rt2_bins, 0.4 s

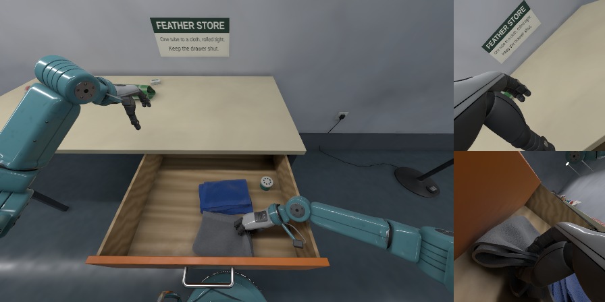R 328 -65 650, -9 26 -96, 3 96 26, 10, tips 18 34 125, 21 60 125, 4 58 125. L 618 289 962, 17 0 -98, -98 0 -17, 89, tips 15 5 124, 22 -99 125, 4 -99 125. Base. Head 0 49. Camera 185 0 1268, 66 0 -75, 0 -100 0

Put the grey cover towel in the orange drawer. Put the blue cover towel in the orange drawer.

0 128 126 128 126 127 130 184 127 122 127 128 135 128 128 136 128 128 128 128 128 128 128 20 128 128 128 128 128 128 128 128 128 128 128 128 128 128
